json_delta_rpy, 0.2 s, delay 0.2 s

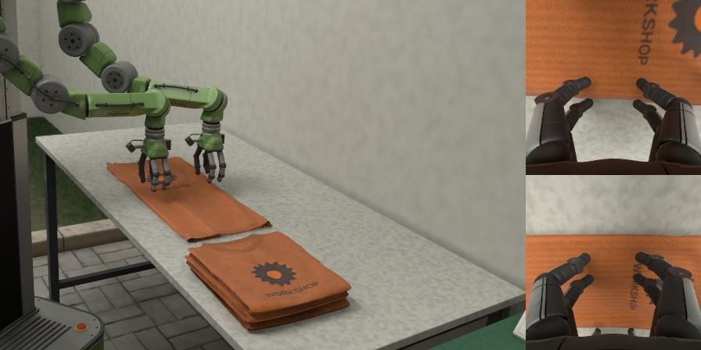R 412 149 58, 0 0 -100, -82 58 0, 64, tips 19 -40 146, 18 40 146, -18 40 147, -18 -40 146. L 526 307 59, 0 0 -100, -82 58 0, 64, tips 19 40 147, 18 -40 147, -18 -40 147, -18 40 147. Base. Camera 1347 -1475 775, -31 89 -34, 93 36 8

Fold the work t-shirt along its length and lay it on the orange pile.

{"right": {"position": {"x": 0.0, "y": 0.3, "z": -8.9}}, "left": {"position": {"x": 0.1, "y": 0.4, "z": -8.9}}}
